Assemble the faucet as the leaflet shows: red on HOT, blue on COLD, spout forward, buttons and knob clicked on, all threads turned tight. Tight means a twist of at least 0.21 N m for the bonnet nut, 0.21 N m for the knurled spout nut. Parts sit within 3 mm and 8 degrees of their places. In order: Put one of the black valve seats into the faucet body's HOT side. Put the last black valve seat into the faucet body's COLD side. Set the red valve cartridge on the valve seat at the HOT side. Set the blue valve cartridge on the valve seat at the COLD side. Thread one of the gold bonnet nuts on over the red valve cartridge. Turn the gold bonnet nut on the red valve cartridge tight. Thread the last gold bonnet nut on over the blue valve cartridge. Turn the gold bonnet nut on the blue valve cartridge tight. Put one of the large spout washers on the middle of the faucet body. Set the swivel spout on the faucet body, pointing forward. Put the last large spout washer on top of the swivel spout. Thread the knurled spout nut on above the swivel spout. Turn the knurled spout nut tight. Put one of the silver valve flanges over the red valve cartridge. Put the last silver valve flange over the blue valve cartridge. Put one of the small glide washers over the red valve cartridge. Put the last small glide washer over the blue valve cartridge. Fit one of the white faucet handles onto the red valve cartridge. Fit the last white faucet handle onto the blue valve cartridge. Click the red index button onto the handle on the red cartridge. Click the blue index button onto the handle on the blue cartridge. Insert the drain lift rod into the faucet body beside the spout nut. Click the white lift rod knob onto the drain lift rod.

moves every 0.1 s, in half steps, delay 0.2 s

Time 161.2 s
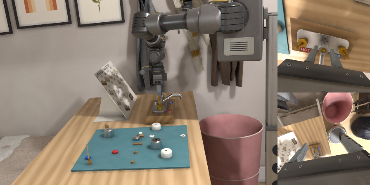C516 R574546729500600500599500486110e631471749 L518619648500600500514500599041e504521596

L500478498
L498454494
L483438483500492500500
L468444464500482500500
L445470441500468500500
L430502420500456500500
L425526404500446498500
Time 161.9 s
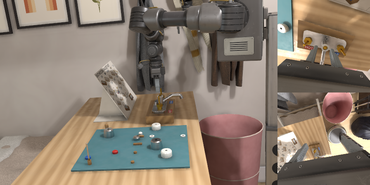C516 R574546729500600500599500486110e631471750 L515609645500600500508500600041e502514591

L430536392500438498500e465524396
Re500500500 L442540385498434500500
L452540381498430500500
L464542378500430500500
L466534376500430502500e490526381
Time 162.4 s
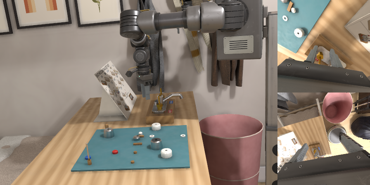C516 R573546729501600500599499486110e630470750 L498614622500600500462500593041e493517567

Re500498500 L471540374500434500500e500524384
L469540374500438500500e508526382
L470538380500446500500e514522391
L474542390498454500500
L479540409500470500500
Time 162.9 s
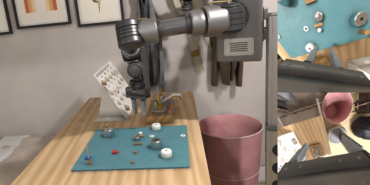C516 R573546729500600500599500486110e631471749 L490623591500600500417500556041e491525537

L482538431500484500500
L490534453
L493528476
L499518490
hold
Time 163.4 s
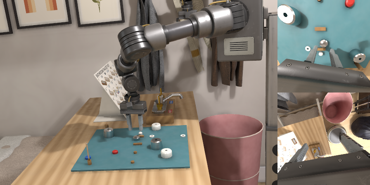C516 R574546728500600500599500486110e631471749 L484634569500600500406500535041e495532519

hold
L500498500
hold
hold
hold
L500512500
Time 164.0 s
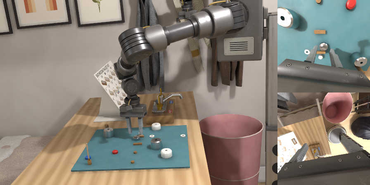C516 R574546729500600500599500486110e631471749 L484636569500600500406500535041e495532519

L500524500
L502530498
L502526498
L502520500
L500514502
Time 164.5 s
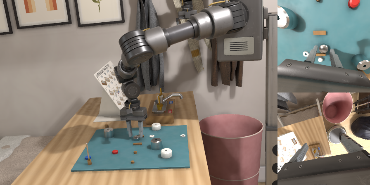C516 R574546729500600500599500486110e631471749 L484640568500600500406500535041e495535520

L502508500
hold
L500500500
hold
L500500500500500500481
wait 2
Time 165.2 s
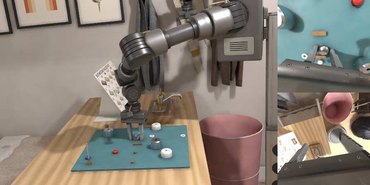C516 R574546729500600500599500486110e631471749 L484643569500600500406500535041e496537521

hold
hold
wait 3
L500478504
L499454514500498500500e492466508
L497440550500492500500
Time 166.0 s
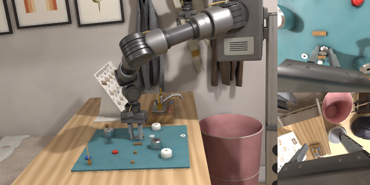C516 R573546729500600500599500486110e631471749 L485643569500600500406500535031e496536520

L497442590500484500500
L498448620500474500500
L497454634500466500500
L503458640500460500500
L513460641500458500500e497490626
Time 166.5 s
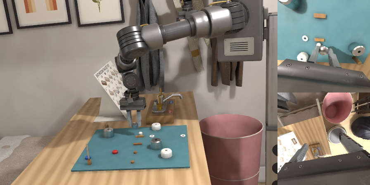C516 R574546728500600500599500486110e631471749 L484629587500600500403500522031e491530537

L533460636500456500500e506480624
L549458629500454500500e512470625
L570458618500456500500e518460617
L584458609500458500500e524452611
Re498500500 L593460597500462500500e531454602
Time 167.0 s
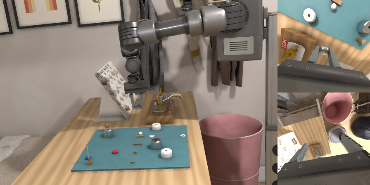C516 R573546729501600500599499486110e631471750 L489620618500600500401500489031e492527563

L595466589500466500500e535470596
L586478577502476500500e538472584
L571490562502488498500e535484568
L548504543e526496547
L529512526500498498500
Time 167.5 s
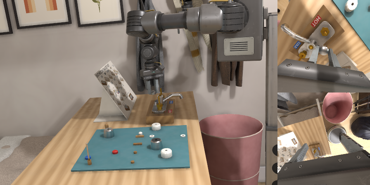C516 R574546729500600500599500486110e631472749 L511611642499600500409499459031e500517588

L513512511
L504506502
hold
hold
hold
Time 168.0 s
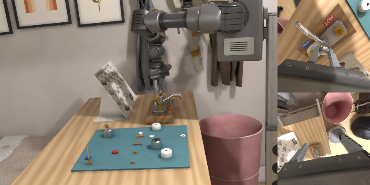C516 R573546729500600500599500486110e631471750 L518613648500600500410500457031e504518595

hold
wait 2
L500504500
L500508500
L500512500
L500512498
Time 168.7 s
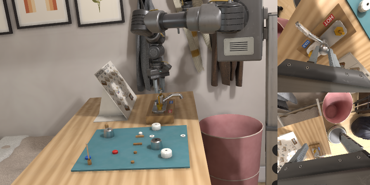C516 R573546729500600500599500486110e631471750 L518613648500600500410500457031e504518595

L500512498
L500510498
L500508500
hold
hold
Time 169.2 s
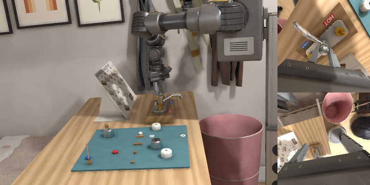C516 R573546729500600500599500486110e631471750 L518616648500600500410500457031e504520596

hold
L500504500500524500500
L500504500500552500500
L500504500500584502500
L500504500500606500500e507468512
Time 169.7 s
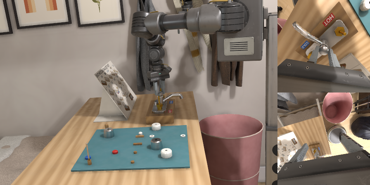C516 R574546729500600500599500486110e631471750 L518616648500600500406500466031e504519596

L500504500500618500500
L500504500500622500500
L500504500500620500500
L500504500500614500500e511472513
L500504500500590500500
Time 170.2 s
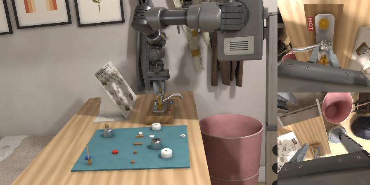C516 R574546729500600500599500486110e631471750 L518616648500600500416500555031e506512599

L500504500500562502500e506492506
L500504500500544500500e496506496
L500504500500540500500
L500504500500540500500
L500504500500546500500
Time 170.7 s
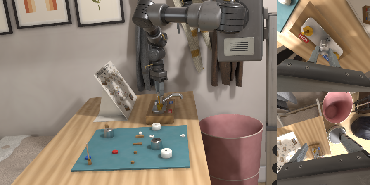C516 R574546729500600500599500486110e631472749 L518616648500600500461500592031e507510600

L500504500500570500500e496504496
L500504500500598500500e494508494
L500504500500614500500
L500504500500618500500e498504498
L500504500500618500500
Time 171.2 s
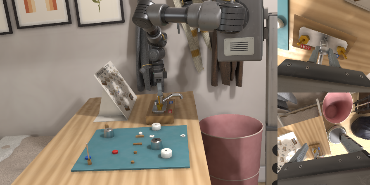C516 R574546729500600500599500486110e631472749 L518616648500600500514500599031e507510600

L500504500500618500500e496506496
L500504500500620500500e496506496
L500504500500620500500e500506502
L500504500500618500500e498504498
L500504500500618500500e500500500
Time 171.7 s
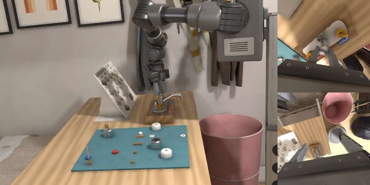C516 R574546729500600500599500486110e631472749 L518616648500600500592500540031e507510600

L500504500500620500500e500504500
L500504500500618500500e502504504
L500504500500618500500e502504504
L502504500500620500500e498506498
L502504500500620500500
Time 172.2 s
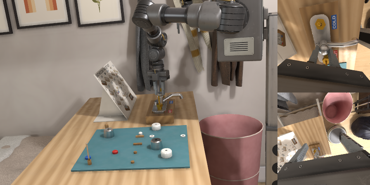C516 R574546729500600500599500486110e631471749 L518616648500600500582500443031e507509600

L502504500500616500500
L502504500500596500500
L502504500500572500500
L502504500500540500500
hold
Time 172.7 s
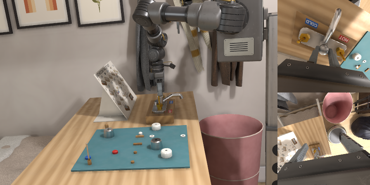C516 R574546729500600500599500486110e631472749 L518617648500600500499500400031e509507602

hold
hold
L500500500500500500500
hold
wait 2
L500500500500500500510
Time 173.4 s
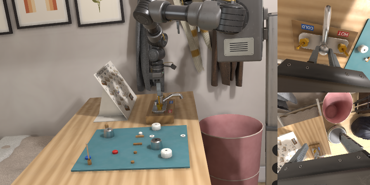C516 R574546729500600500599500486110e631472749 L518617648500600500481500402031e510505602

hold
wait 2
L500500500500498500500
L500500500500478500500
L500502498500452500500
L500502498500418500500
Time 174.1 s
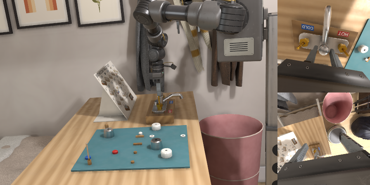C516 R574546729500600500599500486110e631472749 L518617648500600500481500402041e510505602

L502502500500394500500
L500500500500382500500
L500500498500376500500
L500500500500376500500
L500500500500376500500
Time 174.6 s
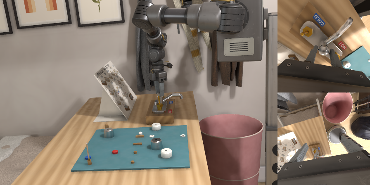C516 R574546729500600500599500486110e631472749 L518617648500600500550500413041e507511600

L500500500500376500500
L500500500500376502500
L500502500500376502500
L502500500500378500500e496518498
L502500498500376500500e498506500
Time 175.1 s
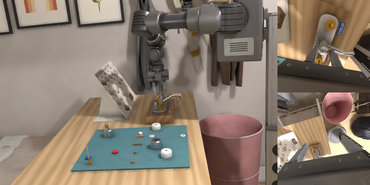C516 R574546729500600500599500486110e631472749 L518617648500600500600500503041e504520596

L500500500500376500500e500500502
L500500500500376500500e500500502
L500498500500378500500e500500500
L500500498500378500500e500498498
L500500500500376500500e500498502
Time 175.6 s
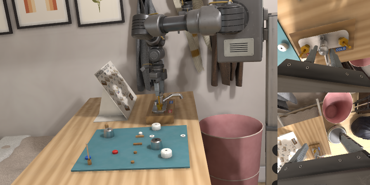C516 R574546729500600500599500486110e631472749 L518617648500600500545500589041e504522595

L500500500500374500500e500502500
L502498500500376500500e500500502
L500498500500376500500e500500500
L500502498500376500500e500496504
L500500500500374500500e500502500
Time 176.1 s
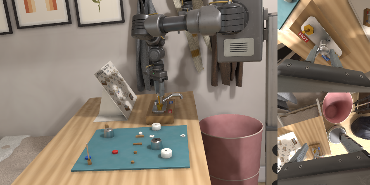C516 R573546729500600500599500486110e631472749 L518616648500600500444500583041e504522595

L500500498500376500500e500498498
L500498500500376500500e500504500
L500498500500378500500e500498502
L502502500500396500500e502500500
L500500498500420500481
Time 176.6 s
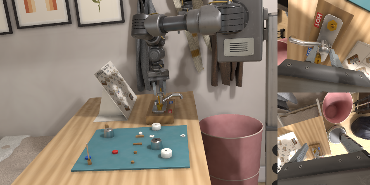C516 R573546729500600500599500486110e631472749 L518616648500600500401500490041e504522595

L500498500500452500500
hold
hold
L500498500502502500500
L500498500502522500500
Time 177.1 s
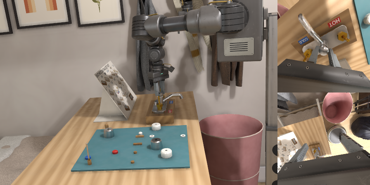C516 R574546729500600500599500486110e631472749 L518617648500600500424499435031e504523595

L500498500500546500500
L500498500500578500500
L500498500500600500500e506472508
L500498500500616500500
L500498500500618500500
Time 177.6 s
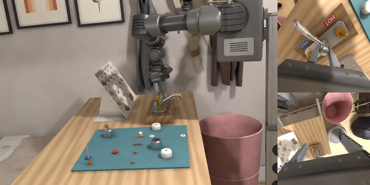C516 R574546729500600500599500486110e631472749 L518617648500600500408500460031e504522595

L500498500500618500500e509464513
L502498500500618500500
L502498500500618500500
L502498500500618500500
L502498500500620500500
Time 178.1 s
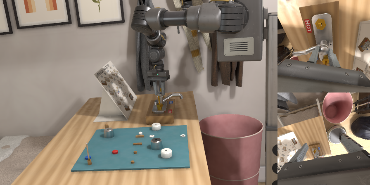C516 R573546729500600500599500486110e631472749 L518617648500600500423500564031e506512599

L502498500500620500500e508486508
L502498500500620500500e502500502
L502498500500620500500e500504500
L502498500500618500500e502500502
L502500500500618502500e498502498
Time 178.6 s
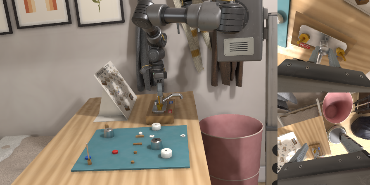C516 R573546729500600500599499486110e631472749 L518617648500600500505500600031e507510600

L502500500500620502500
L502500500500618500500e498502498
L502500500500618500500e498502498
L500500500500618500500e498502498
L500500500500620500500e502496502
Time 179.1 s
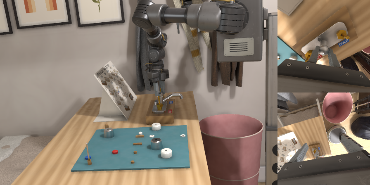C516 R573546729500600500599500486110e631472749 L518617648500600500588500547031e508510600

L500500500500620500500e502496502
L500500500500620500500e500500500
L500500500500618500500e500498500
L500500500500618500500e498502498
L500500500500620500500e500500500
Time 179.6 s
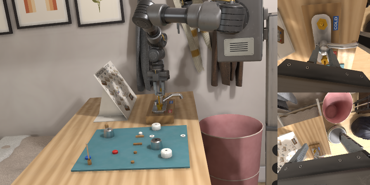C516 R574546729500600500599500486110e631472749 L518617648500600500586500449031e508509600

L500500500500618500500e500500500
L500500500500616500500
L500500500500600500500
L500500500500578500500
L500500500500546500500
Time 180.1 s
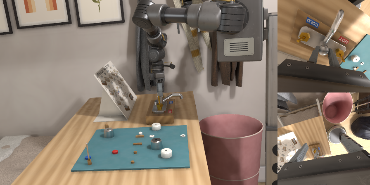C516 R574546729500600500599500486110e631472749 L518617648500600500502500400031e508509601

hold
hold
hold
hold
L500498500500500500510
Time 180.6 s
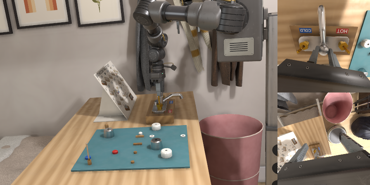C516 R573546729500600500599500486110e631472749 L518617648500600500466500406031e510506602

hold
hold
hold
L500500498500490500500
L500500500500468500500
L500500500500438500500
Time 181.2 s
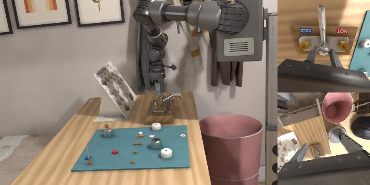C516 R574546729500600500599500486110e631472749 L518617648500600500466500406041e510506602

L500500500500410500500
L500502498500392500500
L500500500500384500500
L500500500500382500500
L500500500500380502500
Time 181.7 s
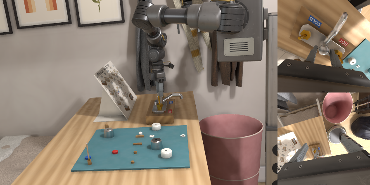C516 R574546729500600500599500486110e631472749 L518617648500600500542500409041e506512599

L500500498500378502500
L502500500500380500500
L500500500500382500500
L500500500500382500500
L500500498500380500500e496516494
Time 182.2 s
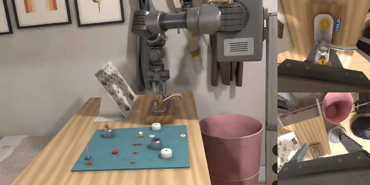C516 R574546729500600500599500486110e631472749 L518617648500600500599500489041e504520596

L500500498500380500500e498506500
L500500500500380500500e500498502
L500500500500382500500e500498502
L500500500500382500500e500494504
L500500500500380500500
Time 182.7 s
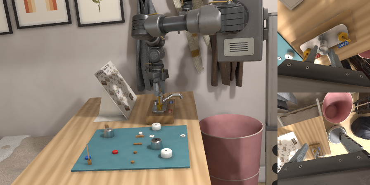C516 R574546729500600500599500486110e631472749 L518617648500600500568500574041e504523595

L500500500500382500500e500498504
L500500498500380500500
L500500500500382500500e502490504
L502500500500382500500
L500498500500382500500e500494504
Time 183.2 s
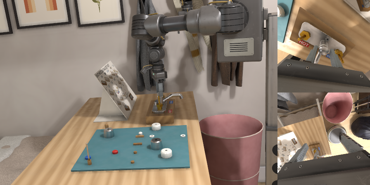C516 R574546729500600500599500486110e631472749 L518617648500600500471500596041e504522595

L500500498500380500500e500502500
L498500500500382500500e502492502
L500500500500380500500
L500502498500380500500e500502500
L500498500500380500500e500500498
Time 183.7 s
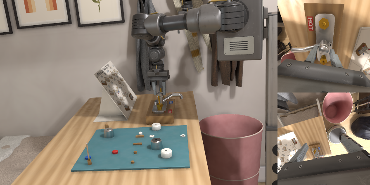C516 R574546729500600500599499486110e631471750 L518617648500600500401500515041e504523595

L500498500500390500500
L502498500500410498500
L500500498500438500481
L500502498500468500500
hold
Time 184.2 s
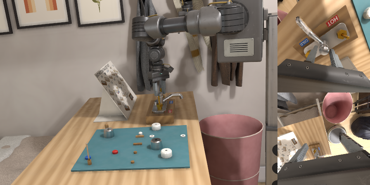C516 R574546729500600500599500486110e631472749 L518617649500600500420500439041e503525595

hold
hold
hold
L500500500500510500500
L500500500500534500500
L500500500500562500500
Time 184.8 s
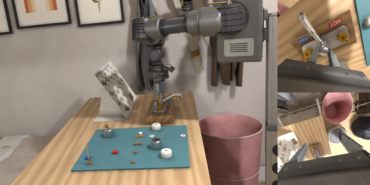C516 R574546729500600500599500486110e631472749 L518617648500600500426500433031e503526594

L500500500500590500500e504472508
L500500500500608500500
L500500500500618500500
L500500500500618500500
L500500500500620500500e509470513
